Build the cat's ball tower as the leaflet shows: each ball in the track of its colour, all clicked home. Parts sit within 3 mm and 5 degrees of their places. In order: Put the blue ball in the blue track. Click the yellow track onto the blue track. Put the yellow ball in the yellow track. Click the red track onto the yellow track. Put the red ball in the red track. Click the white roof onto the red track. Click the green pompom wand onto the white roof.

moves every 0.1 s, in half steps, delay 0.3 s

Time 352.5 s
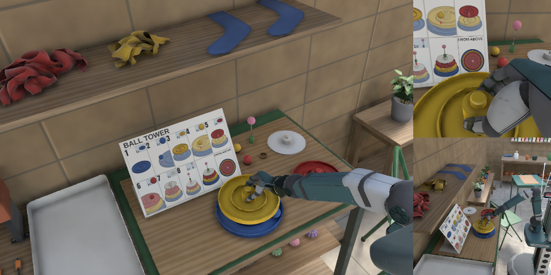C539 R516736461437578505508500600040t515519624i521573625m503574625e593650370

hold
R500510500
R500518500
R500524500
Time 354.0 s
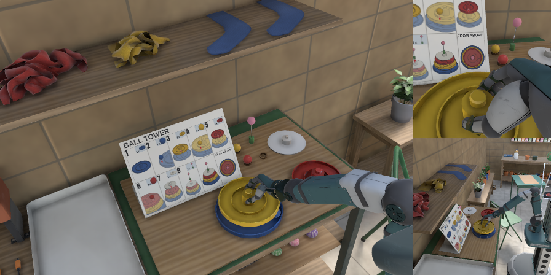C539 R516739461437577505508500600040t516519624i522573625m504574624e592650371

Rt503532491i499480494m501489497
Rt501511498i500493499m500496499
Rt500499500i500501500m500501500
Rt500497500i500503500m500503500
Rt500496500i500505500m500505500
Rt501492499i500510499m500510500
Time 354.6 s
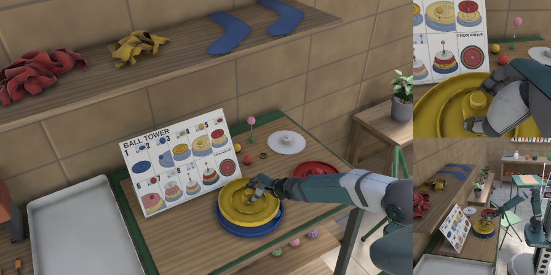C539 R516738461437578505508500600042t515517624i521573625m503574625e592650371

Rt501494500i500507500m501506500
Rt500498500m501502500
hold
Rt500502500
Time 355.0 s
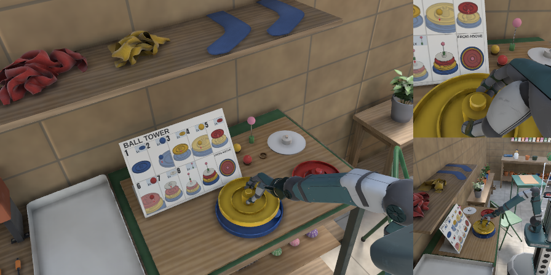C539 R516738462437577505508500600056t515511624i521581625m503582625e592650370

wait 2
R506474500
R512446499500502500500
R520416505500504500500
R523404517500506500500t500502500i500499500
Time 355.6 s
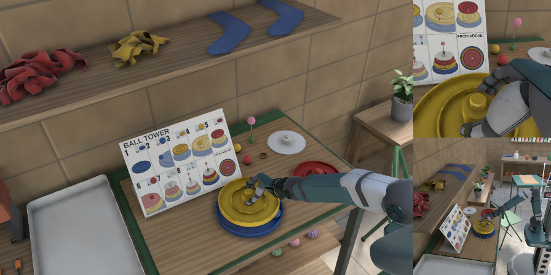C539 R517736462437578505508500600057t515511624i521583625m504582625e593649369

R520404541500508502500t500501500
R515420563500510502500
R506458588500512502500t500505500i500497500m500498500
R499494604500512502500t500502500i500498500
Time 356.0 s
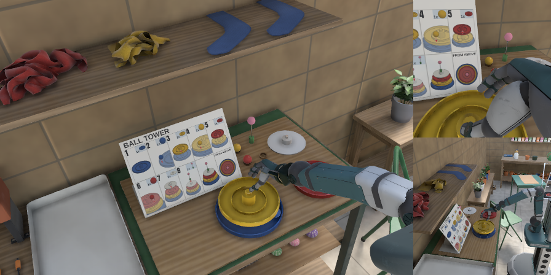C539 R521720464437577507512500599056t515512624i521582625m504582625e597648363

R494522610502510502500t500507500i500496500m500498500
R493538608502510504500t500499500i500499500m500501500
R495544604502510504500t500504500i500497500m500499500
R497548604502510504500t500498500i501500500
